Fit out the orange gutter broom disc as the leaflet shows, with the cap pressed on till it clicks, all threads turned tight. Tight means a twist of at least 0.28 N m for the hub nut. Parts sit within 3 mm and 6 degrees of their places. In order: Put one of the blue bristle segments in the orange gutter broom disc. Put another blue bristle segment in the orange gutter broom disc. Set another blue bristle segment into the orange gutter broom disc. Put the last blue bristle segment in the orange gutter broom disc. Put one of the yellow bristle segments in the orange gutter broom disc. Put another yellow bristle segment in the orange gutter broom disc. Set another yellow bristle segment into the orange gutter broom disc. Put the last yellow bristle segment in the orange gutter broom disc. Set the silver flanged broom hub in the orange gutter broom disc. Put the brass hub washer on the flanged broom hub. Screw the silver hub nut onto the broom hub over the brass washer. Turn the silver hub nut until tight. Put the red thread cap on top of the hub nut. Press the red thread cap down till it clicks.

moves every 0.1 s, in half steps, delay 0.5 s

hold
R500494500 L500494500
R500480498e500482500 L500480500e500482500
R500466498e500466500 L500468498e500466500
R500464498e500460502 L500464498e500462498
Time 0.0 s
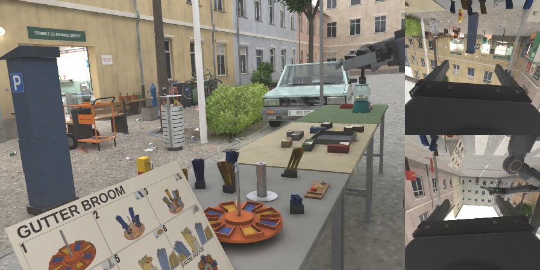C510 R632504555444520419583513446110e719473549 L586502443440519577421501438110e696511388

R500478500e500474502 L500478498e500476500
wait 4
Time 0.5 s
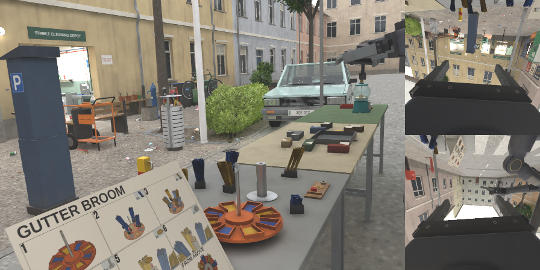C510 R632499555444520419583513446110e719469549 L586497443440519577421501438110e696508388

hold
B504504502
B510511506
B519521510
B526529514
B534537518
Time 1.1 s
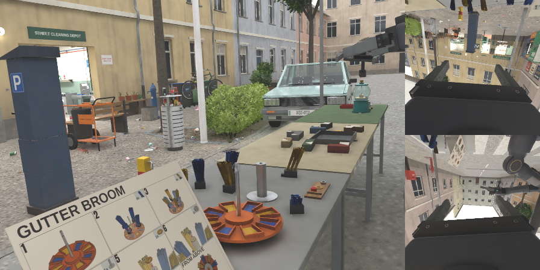C510 R633498555444520419583513446110e719466550 L586495443440519577421501438110e696505388

B539543521
B543548523
B545551525
B546551525
B544550525
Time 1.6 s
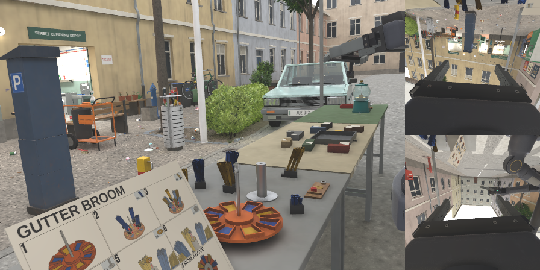C510 R618498552447520418585513448110e707466549 L574495438437519575423500436110e688504387

B543548524
B539544521
B535538518
B528531515
L504498500 B520522512
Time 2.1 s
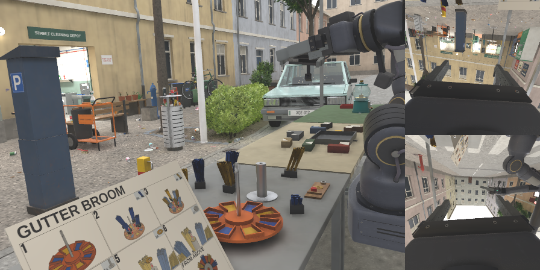C510 R580498544453520414588513455110e667466547 L546495427432519570428501430110e662505384

B512514507
hold
hold
hold
hold
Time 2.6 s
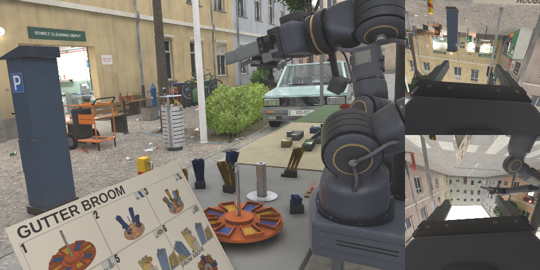C510 R544498532460520410592513462110e632466543 L518495413427519565434501425110e639505379

hold
hold
hold
R497518518504502498497
R492540536512504493492
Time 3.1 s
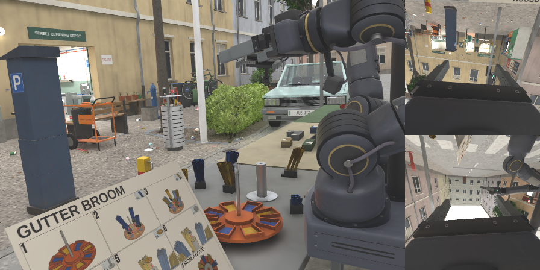C510 R541498531461520410592513463110e627466541 L517495411426519564434500424110e635505378

R487560553529508484500
R484568561546512475494
R486570563554518471500
R486572567558522469496
R486568567558524471500
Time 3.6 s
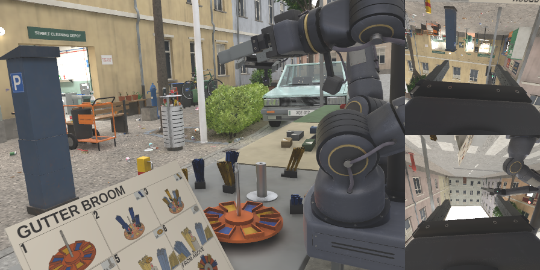C510 R541499531461521410592513463110e626466542 L517495411426519564434501424110e635504378

R486570571560528474495
R487570573558530475500
R489572577555532477494
R487572581553532479500
R485576585551534481494
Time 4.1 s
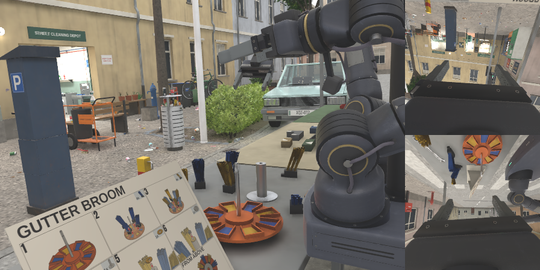C510 R537518549460564435588509454093e624467543 L517495411426519564434501424110e635504378

R485578589545536483500
R484584591541538486500
R484588595533538490500
R484590595527538492500
R484596597518538493500e425544544
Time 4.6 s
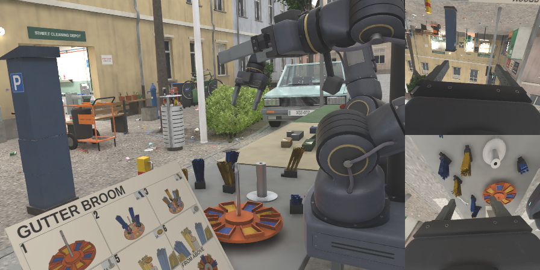C510 R534535567465591480578517439082e621465541 L517495411426519564434501424110e635504378

R482598593512538495500e423554547
R485600581506532496500
R486590561502524498500
R492566536502514498500
R497544518
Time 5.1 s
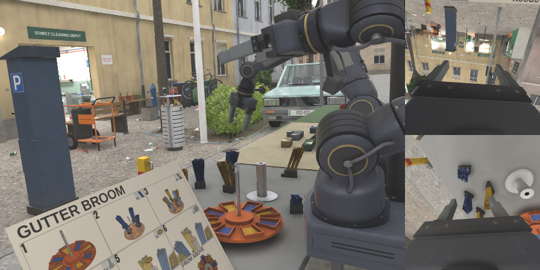C510 R529558593478595523556532423076e608470546 L517495411426519564434501424110e635505378

R500518504
R502506500
hold
hold
hold
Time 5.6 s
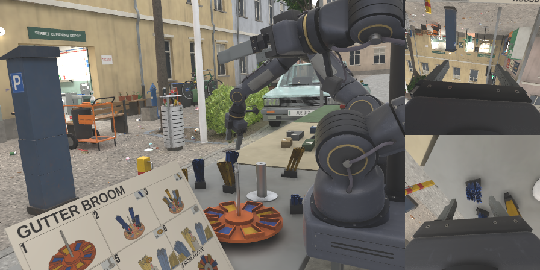C510 R525580610486594531540534415076e591483556 L517495411426519564434501424110e635505378

hold
hold
R502496498
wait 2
R500500498
R500502500
R498518504
R493538512500502500500
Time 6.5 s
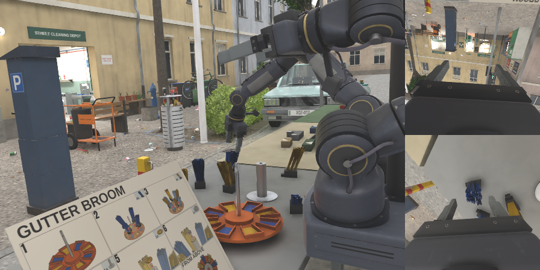C510 R526581610486594531540534415076e590484557 L517495411426519564434501424110e635505378

R491560517
R491570521
R491566521500500502500
R491554517500500502475
R495536510
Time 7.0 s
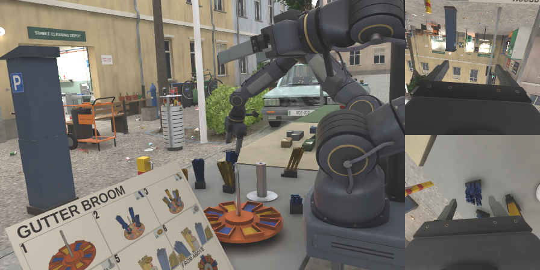C510 R525583611486594531539534415076e589485557 L517495411426519564434501424110e635504378

R498524506
R500510502
R500502500
hold
R500498498500500500474
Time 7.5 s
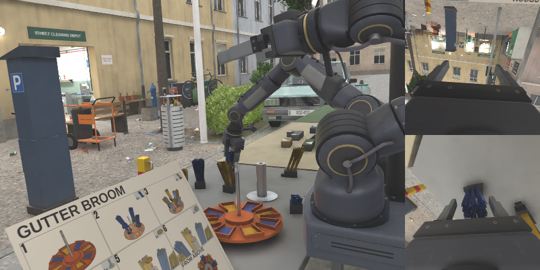C510 R523599616486594531539534414076e583496563 L517495411426519564434501424110e635505378

hold
hold
hold
hold
hold
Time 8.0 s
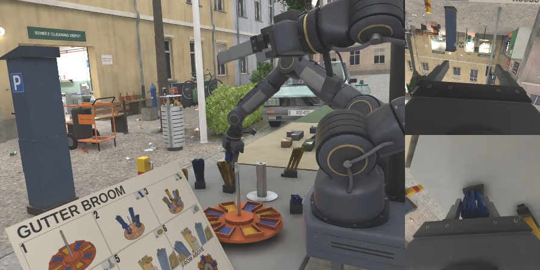C510 R522602617486594531539534414045e581498563 L517495411426519564434501424110e635505378

R502472500e514490501 L476500507498500500497
R502444498500498500500e524474495 L447500515494500498491
R500406492500490500500e537452488 L416504527482502493500
R501384480500478500500e547440481 L398506536471502490491
R504380460502460498500e564434476 L393510552459504485500
R510392438502444498500 L400510562451506483495
R515404421502434498500 L408510570447508483500
R518416409502432498500 L413510575447512481494
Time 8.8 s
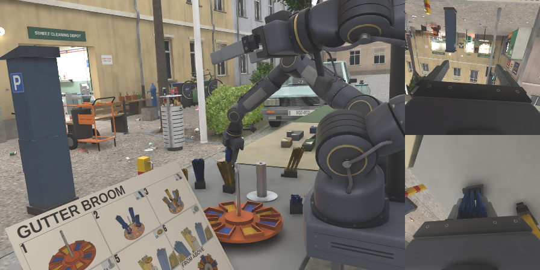C510 R523597617486594531539534414044e584496563 L512495413426521564434500425105e631500376

R518436397502434496500 L421510579449514481500
R519448385502432496500 L425508586451516481494
R524468375500432496500 L434508594453518479500
R526482373500432496500 L444506599455518479494
R528494371500432494500 L451504607459522481500
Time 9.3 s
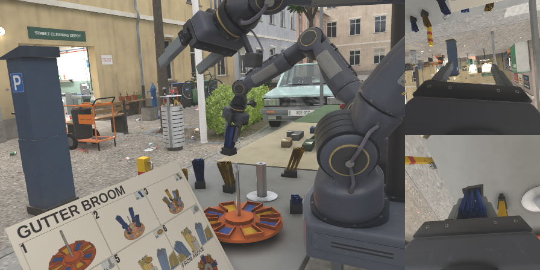C510 R524569605476594525569534436044e600480557 L485497427434552554430481431091e601469381

R526500375500434494500 L459504612463524482495e295542542
R528508371500432494500 L467516620465524482500e312550585
R528516377498434494500 L475534617467524482493
R530530378498432494500e502504506 L484566601471528482500
R527544383498432494500 L495594582475528482500
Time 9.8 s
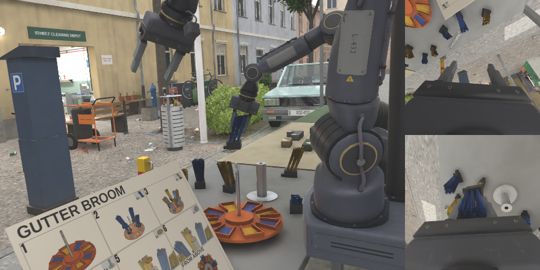C510 R529558576469595510594532486044e615470548 L467500451454583532416471454073e560459389

R523556385498432494500 L504616560479530485500
R511558390498436494500 L509624543483530485500
R493558387498442494500 L512634535487530485500e452548531
R474552396498454496500 L512630535489530487500e452552531
R467550414500470496500 L512632537493530488500e454556533
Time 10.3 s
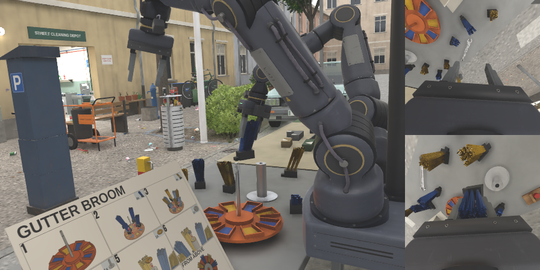C510 R535562545473596493587527542044e619467544 L459507479474596513404476483061e517471409

R472544440 L514632537495530488500e458560537
R486536469500498500500 L512632535497530488500e460566538
R497524490 L512630535497528490500e461570540
R502514500 L510622529498522492500e468566534
R502506500 L507606518500514496500e476554525
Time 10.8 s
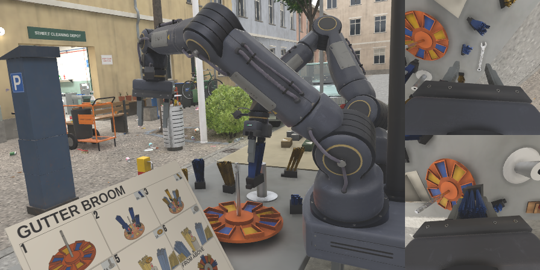C510 R535576517486597481555524580044e603474552 L460540492489599502401489512061e504483422

L505578508e483540515
L504546502
R502498500 L502518498
hold
L500498498
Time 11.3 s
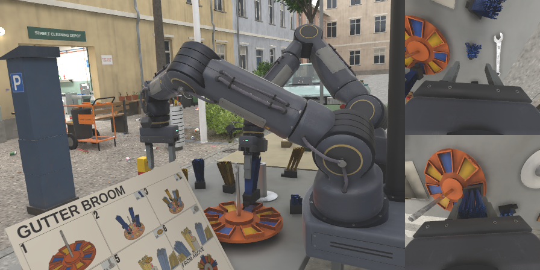C510 R531585509488597480550523583044e591479552 L463570501499600500406499535061e495499431

hold
L502498500
hold
hold
hold
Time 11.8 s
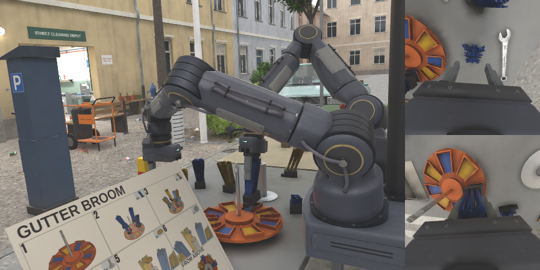C510 R531586509488597480550523583044e590479552 L463585502500600500408500538061e492505433

L502498498
L504498498
hold
L502496498
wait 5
R502500498
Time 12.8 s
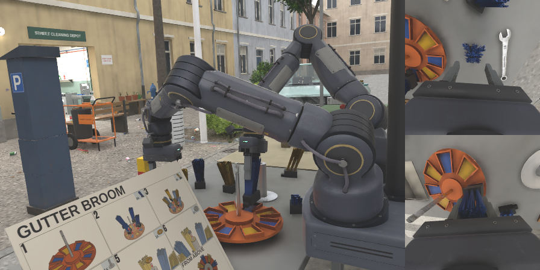C510 R531586509488597480550523583044e590479552 L464585502500600500408500538061e492505432

R502504500498500500500 L502500498
R502508500
R502510498498502500500
R500510496
R498506494
R496502492
R498500494498500502500
R500502498494500504500
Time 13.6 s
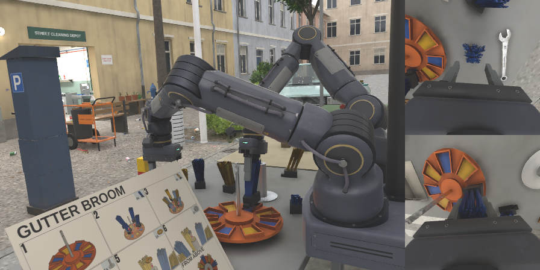C510 R531587509488597479550524583044e590480553 L464585502500600500408500538061e492505432

R504504502492500505500
R504506504492500505500
R506504504494500506500
R506504504494500504500
R506506506496500504500
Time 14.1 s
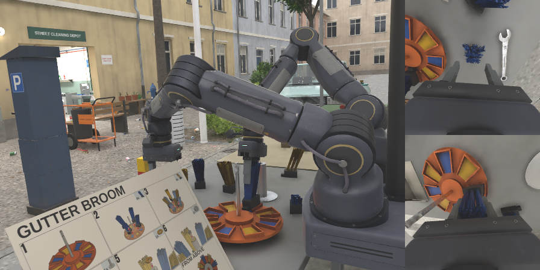C510 R531589508488597478551525583044e588481553 L464585502500600500408500538061e492505432

R504506504496500502500
hold
hold
R502498498500500502522 L502522498500502500500
R502500498 L502548496500504500500
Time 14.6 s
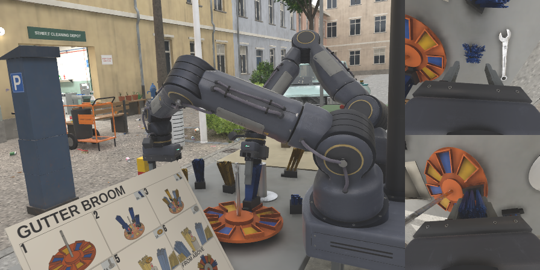C510 R532591509484595472550533580044e591483557 L464585502500600500408500538061e492505432

R502500500500500500500 L502568496
L500566498500502500484
L502552498e490534505
L502534498
L502514498
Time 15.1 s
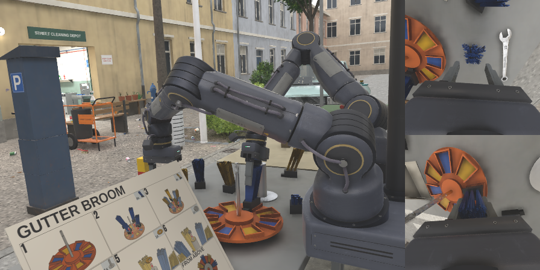C510 R532592509483594470549534580044e591484558 L464588502500600500408500539061e492505433

hold
hold
L502498498500500500474
hold
hold
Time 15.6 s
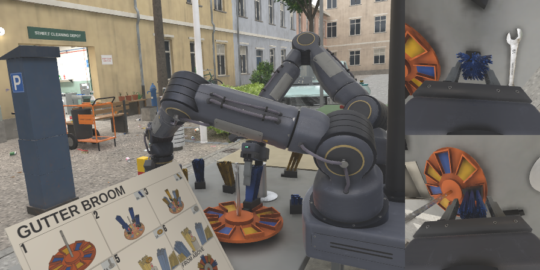C510 R532592510483594470549534580066e592485558 L464602502500600500409500540045e490513434

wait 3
R506476506 L502474500
R511448515 L502448498
R516412527e576468499 L510412493500502502500
R516394537502500502503e587462489 L525394480498502502500
R492406562513496509500e565466480 L553404457496504504500
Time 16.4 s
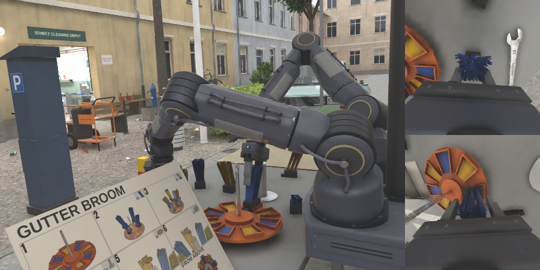C510 R532592510483594470549534580066e592485558 L464602502500600500409500540038e490513434

R461432584527492516504e531476480 L580428435494508504500e530426436
R434466596539490518500e491494489 L595456420494508502500
R422488601545488517506 L597470418494508502500
R415498607545486513500 L603476414494508502500
R415498607544484509500 L603482416494508502500
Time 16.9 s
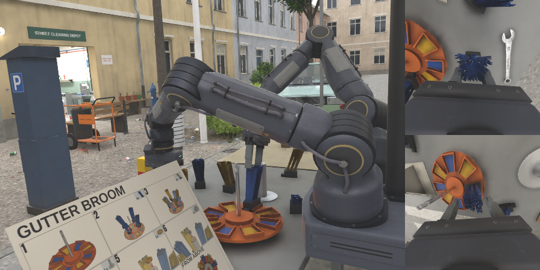C510 R534577515482594471549534580066e605478557 L466587500500600499409500541038e492504431

R415500607542484499500 L601498418494506502500e547454451
R417502605539484488500 L591518427494506502500e534472466
R419506605533484480500 L559540452e509494491
R421512605528484472503 L527554478e483514511
R428520598522486465500 L508548495
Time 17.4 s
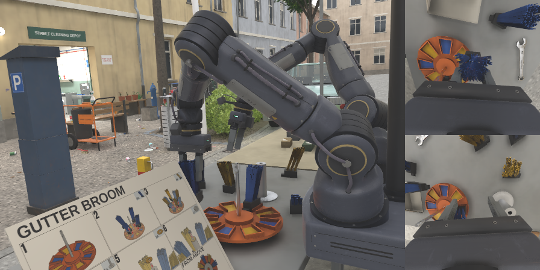C510 R518567539471596499538512592073e604476554 L489575481496600494412499548038e503484414

R441528585518488465500 L502530498
R460538568514490469500 L502514498
R477550553509492477503 L502506498
R492548532507496486500
R499534516504498494500
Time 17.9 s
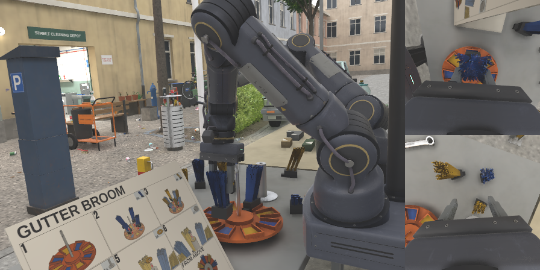C510 R498568567481595524522480595073e583488557 L507581466494599491414500551038e509478407

R502516506
L502498500
R502500500
hold
hold
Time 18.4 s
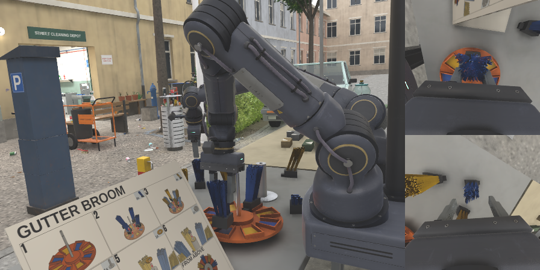C510 R488578583502594533509467594076e563505554 L506586466494599491414500551038e507480409

hold
hold
hold
hold
hold
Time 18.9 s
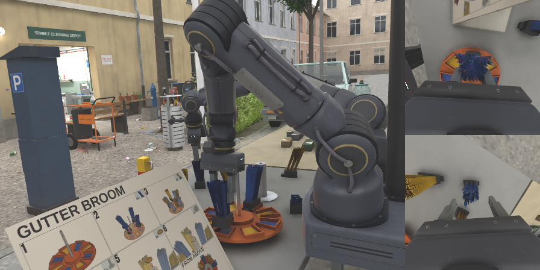C510 R488581584503594534508466594076e562507554 L507586466494599491414500551038e507480409

hold
L500498498498502500500
L498500494498502498500
L498502492498502496500
L500506494
L502508498
L504510500
L504508500
L504506502
L506502506
L506502506502500500500
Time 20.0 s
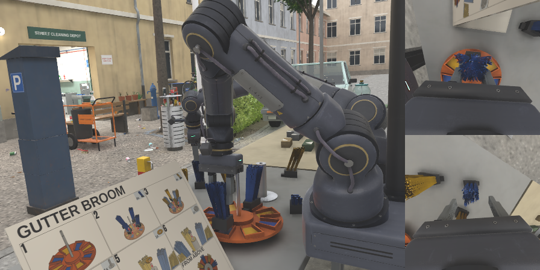C510 R488581584503594534508466594076e562507554 L506587465496599490415502552038e506481409

L504502502506500498500
L500504496508500496500
L498504494508500495500
L498504494508500495500
L498506494506500496500
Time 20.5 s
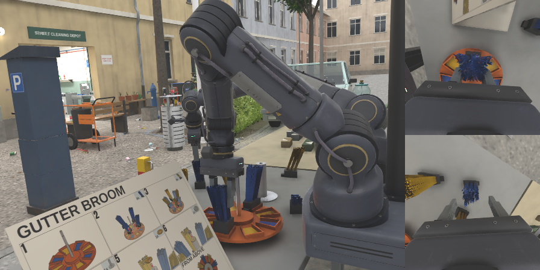C510 R488581584503594534508466594076e562507554 L507589466496599490415502552038e505482410

L498506492504500496500
L498506494504500498500
hold
L500502498500500500500
L500502498
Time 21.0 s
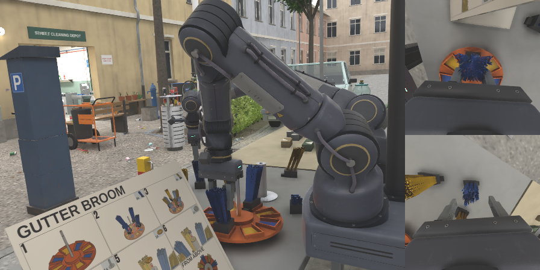C510 R488581584503594534508466594076e562507554 L506591466500600496415502552038e504483407

hold
L502498498
hold
hold
hold
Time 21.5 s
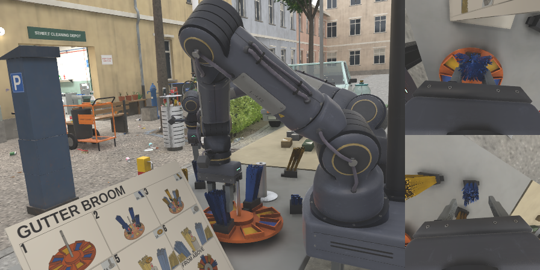C510 R488581584503594534508466594076e562507554 L506592465502600499415502552038e504483405

R502516504 L502500500500500500521
R503538512
R505562520
R505570522
R505566522 L502498498
R503552518500498500476
R503538512
R504524508
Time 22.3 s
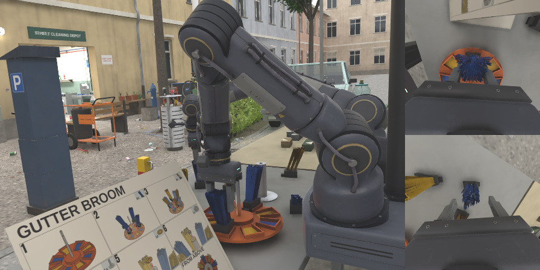C510 R488586586503594534508466594076e561509554 L506592465502600499415502552051e504483405

hold
hold
R502498498
R502498498500500502474
hold
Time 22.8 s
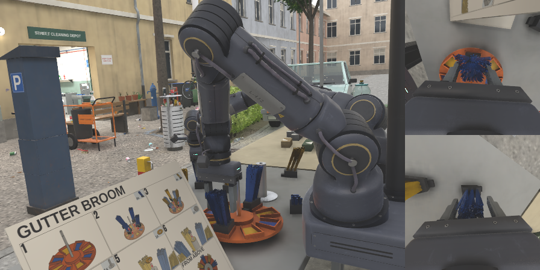C510 R488601591503594533507466594060e559518556 L506592465502600499415502552059e504483405

hold
hold
hold
hold
R502472500 L500478500
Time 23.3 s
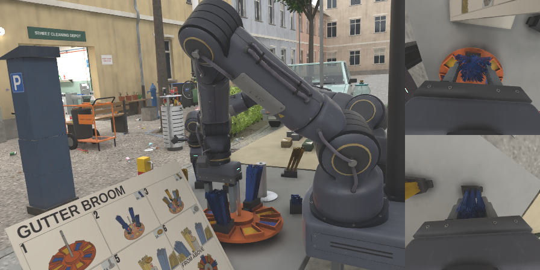C510 R488601591502594534507466594044e559519556 L506592465502600499415502552059e504483405

R502442498 L500452500
R505402490500498500500e514456497 L498418500500502502500
R511382479500494498500 L496402508502506502500
R519374459500488498500 L477422543505524510500e514486499
R528376440500480498500 L457456576507544516500e476514527
R535390426498476498500 L441486587507556520500e455532543
R539394418498474498500 L427494582507562524500e457536541
